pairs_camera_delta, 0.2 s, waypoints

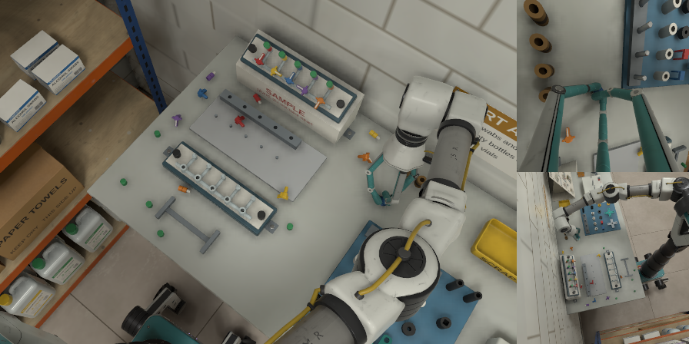R 283 70 1043, -4 67 74, -91 28 -31, 14, tips 0 -11 199, -16 -9 182, -10 6 199. Base. Camera 1006, 0 -38 -92

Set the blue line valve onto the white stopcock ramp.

position x=-21 y=-11 z=-17 rotation rx=+2.3 ry=-6.1 rz=-1.9 grip=-14 thumb thumb_x=+0 thumb_y=+4 thumb_z=-2 index index_x=+0 index_y=+0 index_z=+0 middle middle_x=+4 middle_y=-6 middle_z=-2 | base forward=+0 left=+0 turn_left=+0.0
